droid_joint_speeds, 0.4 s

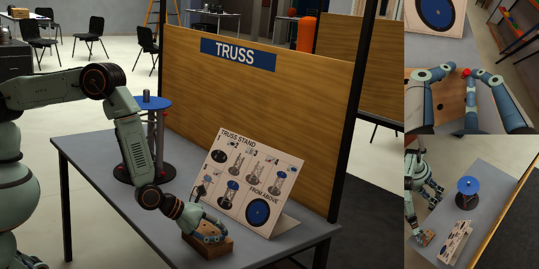R joints 65 63 92 144 45 -68, 331 -629 787, 65 -58 -49, -66 -75 0, 21, tips 0 -42 147, 6 3 148, -7 2 148. Torso joints 258. Base. Camera -548 -1309 1484, 70 63 -33, 68 -73 6

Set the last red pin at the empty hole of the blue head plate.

[0.00, 0.00, 0.00, 0.00, 0.00, 0.00, 0.99, 0.000, 0.018, 0.000, 0.000, 0.000, 0.000, 0.000, 0.000, 0.000, 0.000, 0.000, 0.000, 0.000]
